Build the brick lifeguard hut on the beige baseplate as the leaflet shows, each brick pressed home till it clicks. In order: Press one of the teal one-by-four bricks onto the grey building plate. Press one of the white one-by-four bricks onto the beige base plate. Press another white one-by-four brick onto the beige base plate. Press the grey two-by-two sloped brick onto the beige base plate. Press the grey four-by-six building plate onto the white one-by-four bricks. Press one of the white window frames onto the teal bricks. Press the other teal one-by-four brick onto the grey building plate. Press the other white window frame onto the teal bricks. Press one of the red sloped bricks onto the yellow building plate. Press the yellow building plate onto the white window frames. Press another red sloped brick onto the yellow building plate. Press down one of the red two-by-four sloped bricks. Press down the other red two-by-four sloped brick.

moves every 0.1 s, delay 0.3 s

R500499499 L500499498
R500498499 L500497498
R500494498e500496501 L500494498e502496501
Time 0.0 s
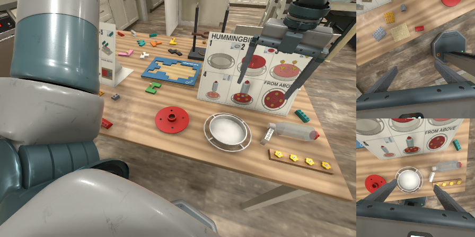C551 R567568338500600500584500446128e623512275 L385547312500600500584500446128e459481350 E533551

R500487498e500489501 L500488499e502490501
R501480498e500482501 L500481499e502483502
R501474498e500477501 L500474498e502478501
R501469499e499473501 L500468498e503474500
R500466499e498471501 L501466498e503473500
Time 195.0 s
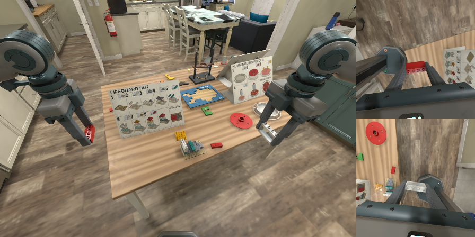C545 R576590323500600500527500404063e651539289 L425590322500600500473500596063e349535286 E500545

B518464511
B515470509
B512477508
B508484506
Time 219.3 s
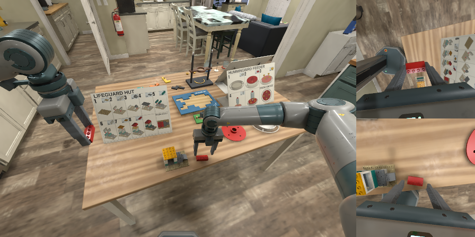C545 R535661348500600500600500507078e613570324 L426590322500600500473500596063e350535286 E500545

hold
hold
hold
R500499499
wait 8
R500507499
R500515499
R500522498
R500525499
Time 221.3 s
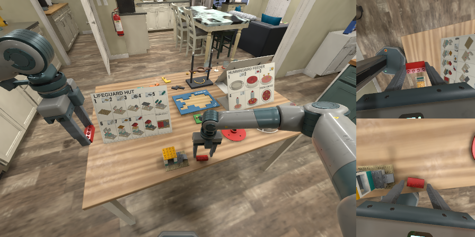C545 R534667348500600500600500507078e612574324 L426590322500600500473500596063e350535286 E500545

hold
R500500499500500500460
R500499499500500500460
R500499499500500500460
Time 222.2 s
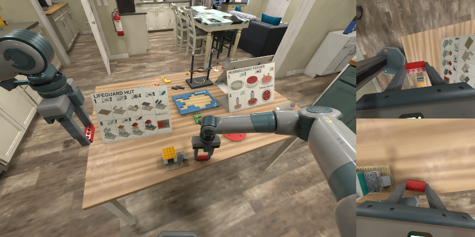C545 R534673348500600500600500507063e611577323 L426590322500600500473500596063e350535286 E500545

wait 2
R500490499500502500500e500492502
R500479499500503500500
R501462499500506500500
R501449499500507500500
R501438499500509500500
R500433498500509500500
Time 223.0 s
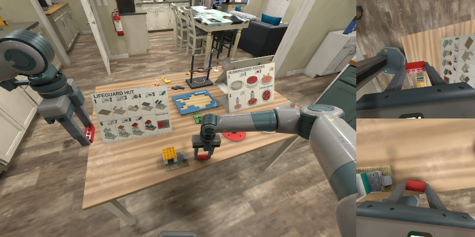C545 R534670348500600500600500505063e611576324 L426590322500600500473500596063e350535286 E500545

R500431498500510500500
R498431498499512500500
R490435497499517500500e492462508
R479441496499524500500e482468512
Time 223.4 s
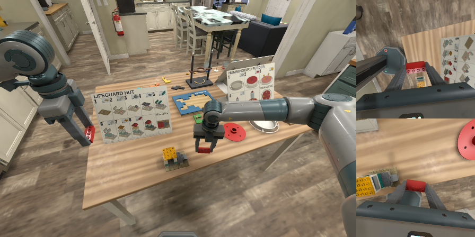C545 R534653348500600501600500496063e614566324 L426590322500600500473500596063e350535286 E500545

R466455495500530500500e469476517
R457469494500534500500
R451484493500536500500
R448492493500537500500
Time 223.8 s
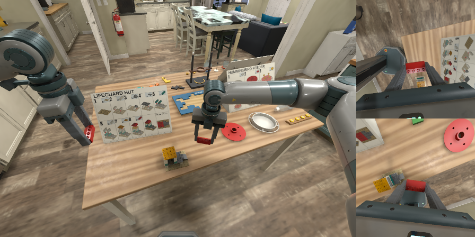C545 R531632348500600500598500479063e613554326 L426590322500600500473500596063e350535286 E500545

R447497493500537500500
R447500493500537501500
R449505493500537501500
R453511493501537501500
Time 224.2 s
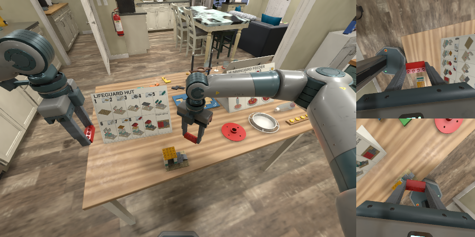C545 R514624346501600500579499439063e600550333 L426590322500600500473500596063e350535286 E500545

R465523494501532501500
R478533496501525501500
R491536498500518501500
R497532499500512501500
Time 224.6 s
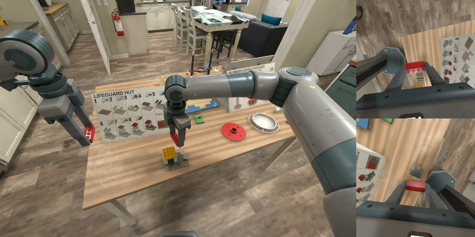C545 R498626344501600500547499412063e584552337 L426590322500600500473500596063e350535286 E500545

R500521499e497513499
R501511498501504500500e497504500
R501503499
hold
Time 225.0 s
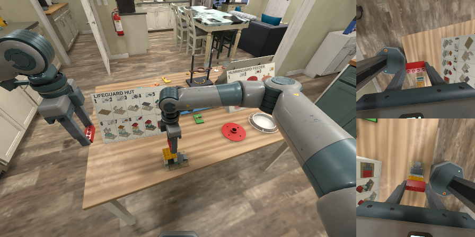C545 R494637343500600500528500404063e578560338 L426590322500600500473500596063e350535286 E500545

R501499499500500500500
R501499499
hold
hold
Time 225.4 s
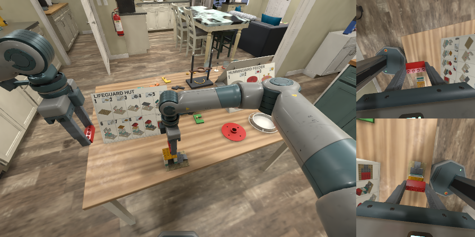C545 R494639343500600500526500404063e578561338 L426590322500600500473500596063e350535286 E500545

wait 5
R501504499
R501510499
R502515499
R502518500
R502518499
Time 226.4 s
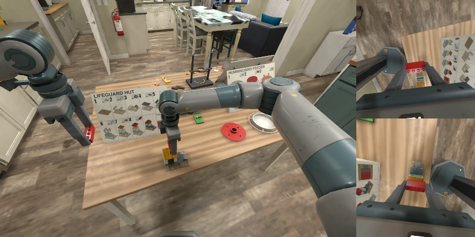C545 R494639343500600500526500404063e578561338 L426590322500600500473500596063e350535286 E500545

R501515499
R501509499
hold
hold
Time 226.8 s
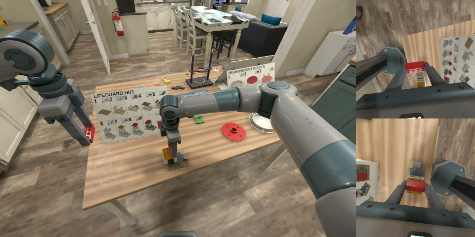C545 R494644343500600500526500404063e578564337 L426590322500600500473500596063e350535286 E500545

hold
hold
hold
hold
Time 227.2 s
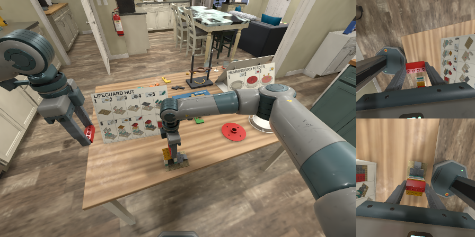C545 R494647343500600500526500404063e578566337 L426590322500600500473500596063e350535286 E500545

hold
R501500499
R501501499
R501503499
R500504499
R500506499
R500508499
R501511499
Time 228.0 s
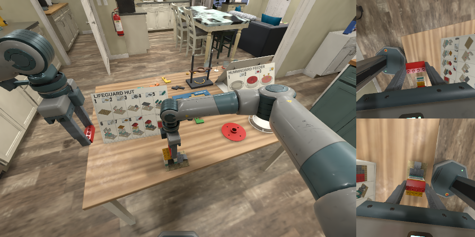C545 R494648343500600500526500404063e578566337 L426590322500600500473500596063e350535286 E500545

R501513499
R501513499
hold
R501506499
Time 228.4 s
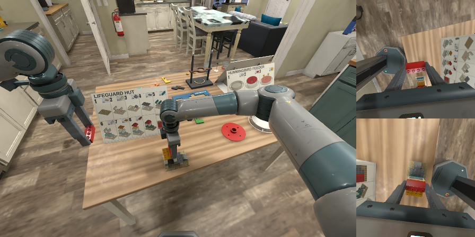C544 R494649344500600500526500404063e577567338 L426590323500600500473500596063e350535287 E500545

R501501499
hold
hold
hold
hold
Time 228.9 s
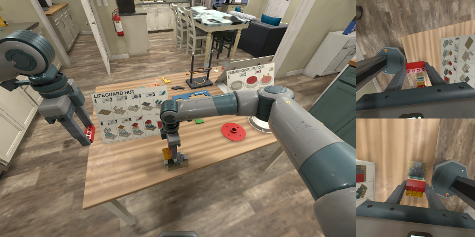C544 R494649344500600500526500404063e577567337 L426590323500600500473500596063e350535287 E500545

hold
hold
hold
R501500499500500500515
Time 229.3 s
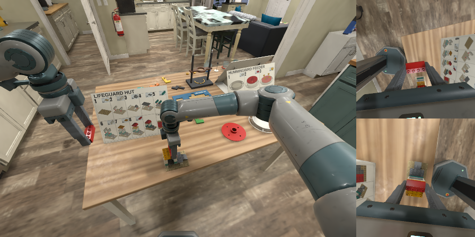C545 R494649344500600500526500404063e577567337 L426590322500600500473500596063e350535286 E500545

hold
hold
hold
hold
hold
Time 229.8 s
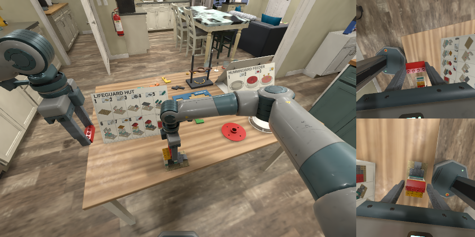C545 R494650344500600500526500404078e577567337 L426590322500600500473500596063e350535286 E500545

R501491499
R502480499
R506465498
R512453496
R524447493
R535448490 L503500499
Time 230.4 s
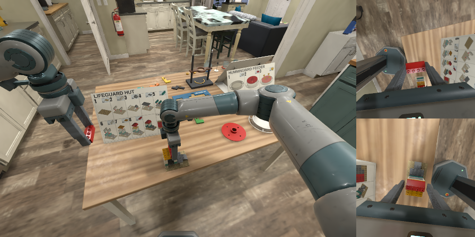C545 R494647343500600500526500404078e578566337 L426590322500600500473500596063e350535286 E500545

R547454487 L510504502
R554460486 L521510505
R559465485 L534517509
R561468485e557478478 L546524513
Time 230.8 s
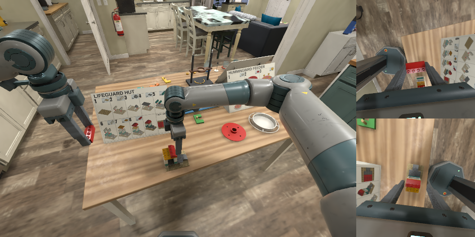C545 R499634342500600501526501404078e585556337 L426590322500600500473500596063e350535286 E500545

R562469484e557478474 L554529515
R562469484 L558531516
R562469483 L560533516
R561468483 L561532517e551513549
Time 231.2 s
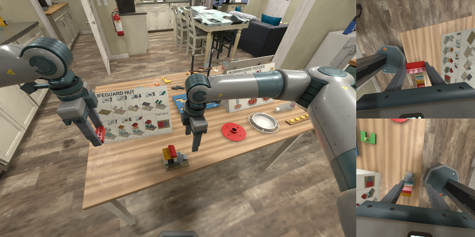C545 R515621338500600501526501404078e603549332 L433594325500600500473500596063e356535295 E500545

R561468483 L561532517501501500500
R561469483 L561533517
R561469484 L560533517
R561469484 L559534517
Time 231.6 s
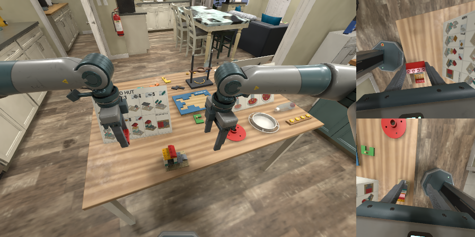C545 R537610333500600501526501404078e621542321 L453606331499600500473500596063e371539312 E500545

R559469484e544489449 L555536516
R556470484e541492449 L548538514
R547474486e531494457 L534543509
R537480489e523497466 L520544505
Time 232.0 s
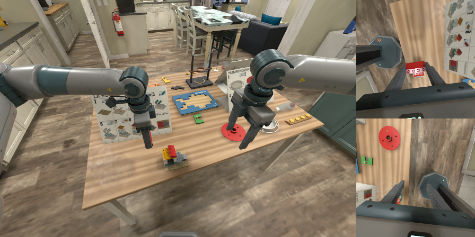C545 R554601329500600501526501404078e639539306 L470615336499600500474500597063e389545326 E500545

R522487493 L508541502
L501534500500501499500
L499522500
hold
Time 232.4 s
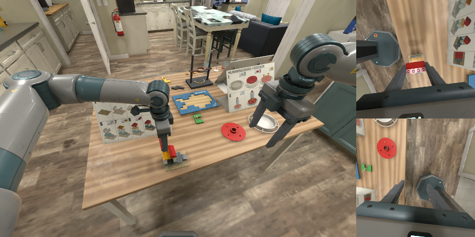C545 R573592324499600501526501404078e650536290 L485630341499600500474500597063e401553332 E500545

hold
hold
hold
hold
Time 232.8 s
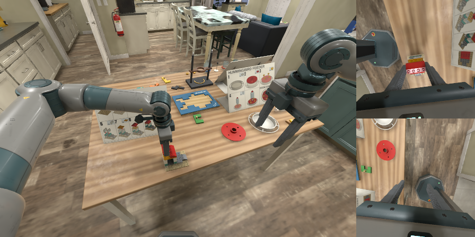C545 R576590323500600500526500404078e652536288 L486639341500600500475500597063e403559332 E500545

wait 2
R498499499
R497499499
L498499499
R498499499
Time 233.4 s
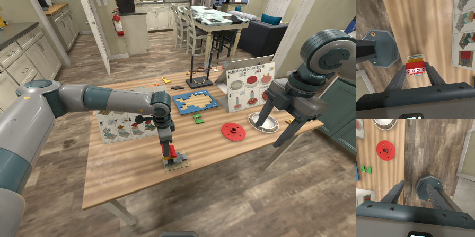C545 R576590323500600500526500404078e652536288 L486639341500600500475500597063e402559332 E500545

hold
hold
hold
hold
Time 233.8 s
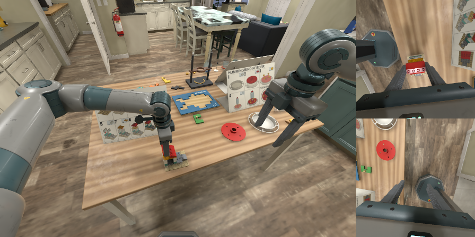C545 R576590324500600500526500404078e651536288 L486639341500600500475500597063e402559332 E500545

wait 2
L499506499e500501500
L498513499
L498518499
L498519499
L500516499
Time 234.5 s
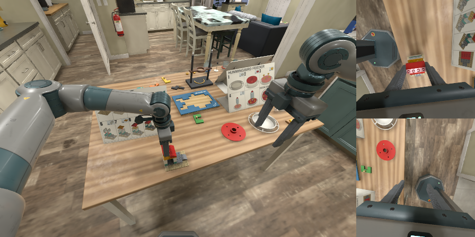C545 R576590324500600500526500404078e651536288 L485640341500600500475500597063e402560332 E500545

L501513499
hold
hold
hold
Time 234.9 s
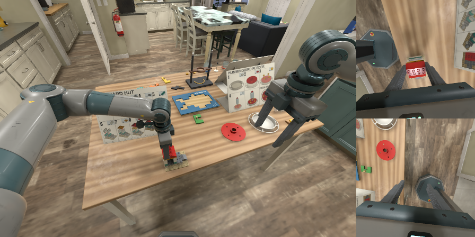C545 R576590324500600500526500404078e651536288 L485646341500600500475500597063e402563331 E500545

hold
hold
hold
hold
L499500499
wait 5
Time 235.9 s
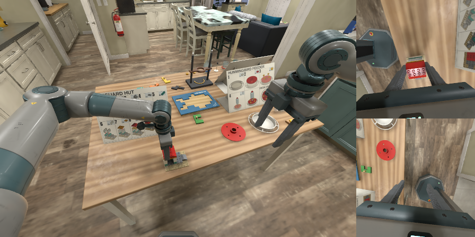C545 R576590324500600500526500404078e651536288 L486648341500600500475500597063e403564331 E500545

hold
L499500500
L499501500
L499502499
L499503499
L499505499
L499508499
L499511499
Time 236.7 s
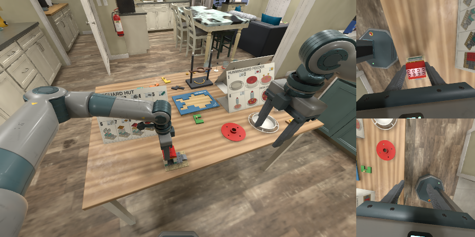C545 R576590324500600500526500404078e651536288 L486649341500600500475500597063e403565331 E500545

L499513499
L499513499
hold
L499506499
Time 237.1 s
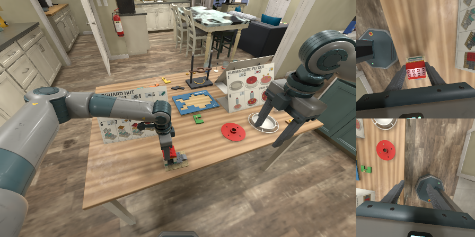C544 R576590324500600500526500404078e651536289 L486649342500600500475500597063e403565332 E500545

L499502499
L499501499
hold
hold
hold
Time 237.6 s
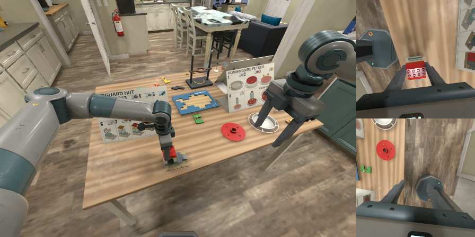C545 R576591324500600500526500404078e651536289 L486650342500600500475500597063e403565332 E500545

hold
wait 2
L499501498500500500515
hold
hold
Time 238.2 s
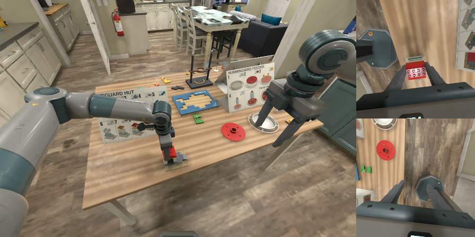C545 R576590324500600500526500404078e651536288 L486650342500600500475500597063e403565331 E500545

hold
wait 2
L499491499
L499483500
L500475500
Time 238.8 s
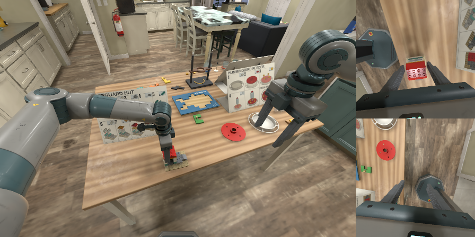C545 R576590324500600500526500404078e651536288 L486650341499600500475500597078e403566331 E500545

L502473500
L508479501
L513488502
L512495502
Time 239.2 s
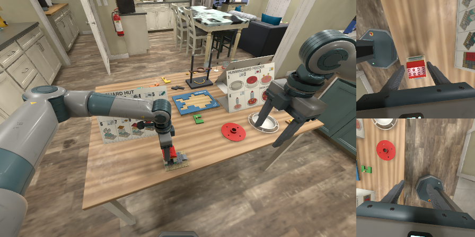C545 R576590324500600500526500404078e651536288 L486646341500600500475500597078e403563331 E500545

hold
hold
L500499499500500499460
L499499499500500499460
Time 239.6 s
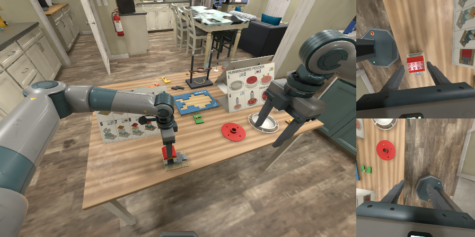C545 R576590324500600500526500404078e652536288 L488641342499600500475500597078e406561333 E500545

L499499499500500499460
L499500499500500500462
hold
hold
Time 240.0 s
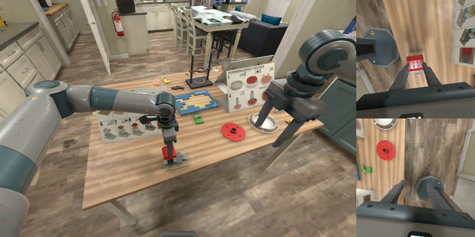C545 R576590324500600500526500404078e651536288 L490641342500600500475500597037e406561333 E500545

hold
L499504499
L499509499
L499513499
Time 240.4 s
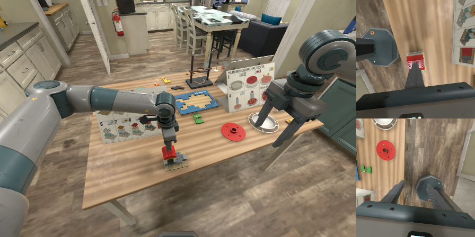C545 R576590324500600500526500404078e651536288 L490641342500600500475500597000e406561333 E500545

L499513499
L499512499e502505500
L499512499
L499516499
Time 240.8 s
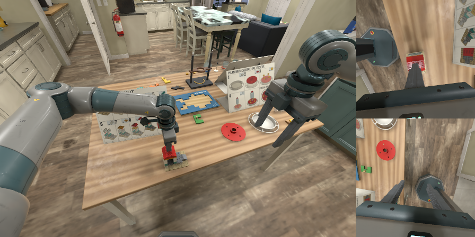C545 R576590324500600500526500404078e651536288 L490643342500600500475500597000e406562333 E500545

L499519499
L499520499
hold
hold
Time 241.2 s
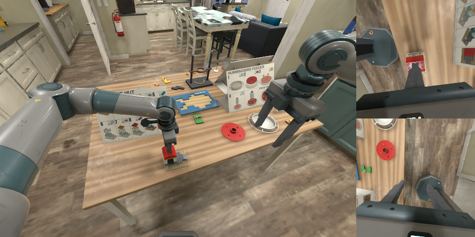C544 R576590324500600500526500404078e652536289 L490645343500600500475500597000e407563334 E500545

L499511499
L499501498
L497484498
L493465497500499499510
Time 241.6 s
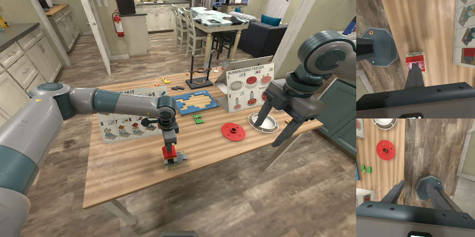C544 R576591325500600500526500404078e651536290 L490645344500600500475500597000e407563335 E500545

L484448494501499499509
L474441489501500500518
L463447486
Re499502502 L455453485500500500511e457469481
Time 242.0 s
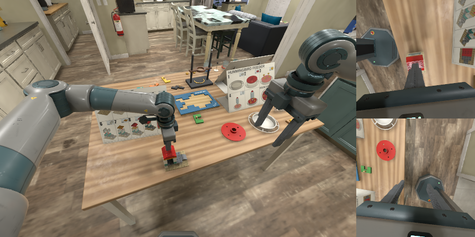C545 R576590324500600500526500404078e651536288 L489639342500600499474501597009e406560332 E500545

L449460484
L445463483499500500511
L443465481
L443465481499500501511
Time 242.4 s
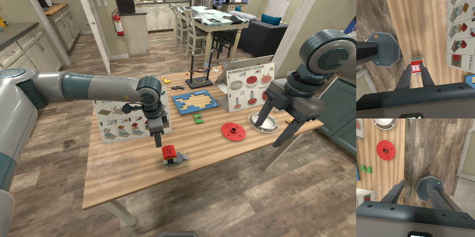C545 R576590324500600500526500404078e651536288 L479624339500600501474499597029e395550329 E500545

L443465481
L443465481500500501511e451483457
L444466482e452485454
L444466482499500500510e456486452
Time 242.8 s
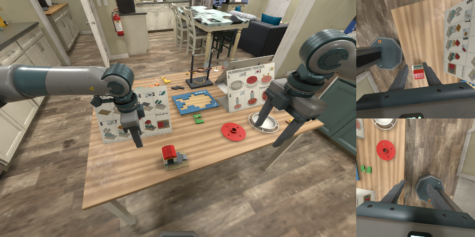C545 R576590324500600500526500404078e652536288 L460610333500600500474500597051e378542319 E500545

L445467482e459490451
L448468483499500501505e464490453
L456472485
L466478488
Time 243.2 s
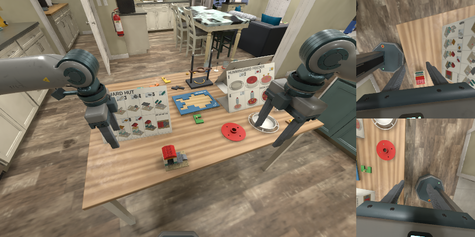C545 R576590324500600500526500404078e652536288 L442600328501600501474499597072e362537304 E500545

L479486492
L489493496
L496497498500500500500
hold
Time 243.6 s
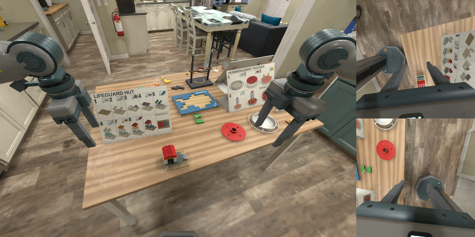C545 R576590324500600500526500404078e652536289 L429592324500600500474500597076e352534290 E500545

hold
hold
hold
hold
